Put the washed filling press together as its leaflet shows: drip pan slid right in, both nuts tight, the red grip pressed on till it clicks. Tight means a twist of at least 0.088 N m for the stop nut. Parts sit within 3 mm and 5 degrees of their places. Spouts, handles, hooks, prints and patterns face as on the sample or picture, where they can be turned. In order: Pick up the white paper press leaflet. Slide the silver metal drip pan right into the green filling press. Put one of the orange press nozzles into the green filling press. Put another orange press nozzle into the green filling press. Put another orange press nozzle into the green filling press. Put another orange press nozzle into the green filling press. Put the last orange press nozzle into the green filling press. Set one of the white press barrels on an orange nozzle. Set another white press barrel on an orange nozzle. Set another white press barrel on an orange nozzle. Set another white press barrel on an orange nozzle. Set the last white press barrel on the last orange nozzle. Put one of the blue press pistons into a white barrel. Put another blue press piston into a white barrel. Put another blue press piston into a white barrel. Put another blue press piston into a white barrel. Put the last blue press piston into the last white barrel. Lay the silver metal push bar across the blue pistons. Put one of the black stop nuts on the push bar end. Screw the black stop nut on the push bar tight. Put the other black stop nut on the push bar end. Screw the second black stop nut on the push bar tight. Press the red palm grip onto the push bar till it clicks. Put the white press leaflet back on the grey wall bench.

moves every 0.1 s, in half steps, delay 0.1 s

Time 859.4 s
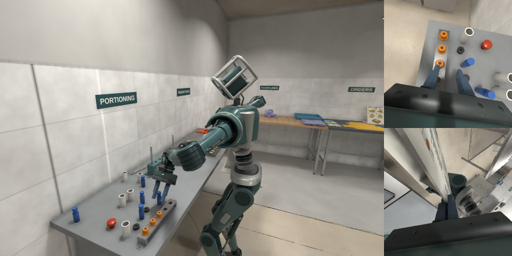C515 R585614613512568428580450467003e635539621 L460636430476582449409500542040e500562394

L511518476
L504512492500498500500
hold
hold
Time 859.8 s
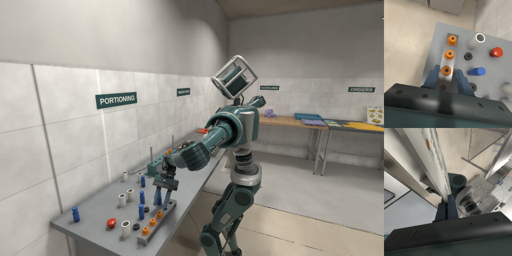C515 R585614613512568428580450467003e635539621 L462638427478582448408500539040e501561393

hold
L498506498
L496516492
L494526490498500500500
L494532490
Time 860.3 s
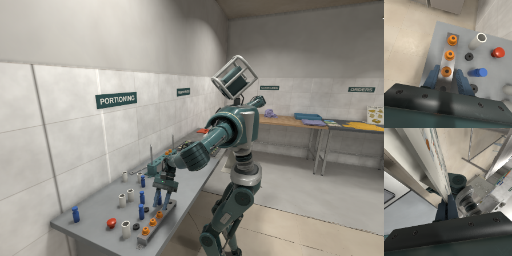C515 R585614613512568428580450467003e635539621 L461641426478582447408500539040e501561393

L496530492
L498522494
L500510496
hold
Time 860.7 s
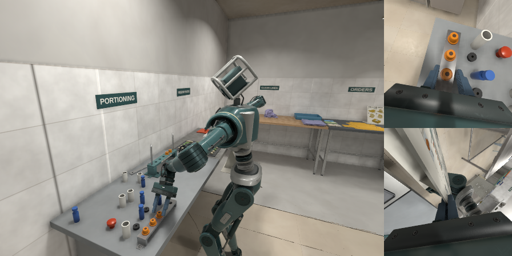C515 R585614613512568428580450467003e635539621 L461646424478582447408500539040e500563394

L500500500
L500500500500500500478
hold
hold
hold
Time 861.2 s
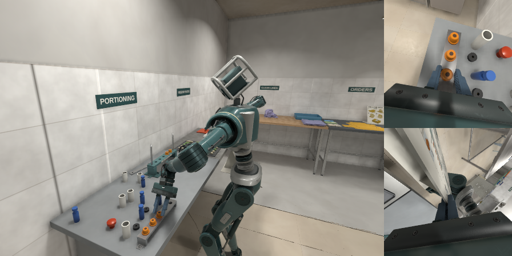C515 R585614613512568428580450467003e635539621 L461646424478582447408500539024e500563394

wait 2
L500498500
L500488502
L500474500
L500462500
